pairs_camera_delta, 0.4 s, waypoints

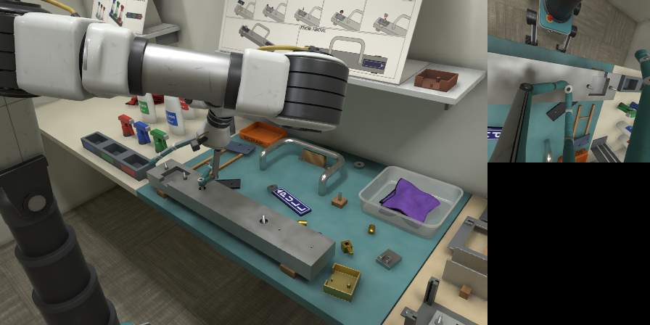R -119 47 1046, -29 72 63, -44 -69 58, 96, tips 0 -11 199, 116 67 179, -15 9 201. Base. Camera 672, -8 -85 -52

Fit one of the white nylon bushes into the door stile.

position x=+1 y=+17 z=+10 rotation rx=+0.1 ry=+0.1 rz=+0.0 grip=-15 thumb thumb_x=+0 thumb_y=+7 thumb_z=-2 index index_x=-2 index_y=+0 index_z=+0 middle middle_x=+9 middle_y=-9 middle_z=-3 | base forward=+1 left=+0 turn_left=+0.0
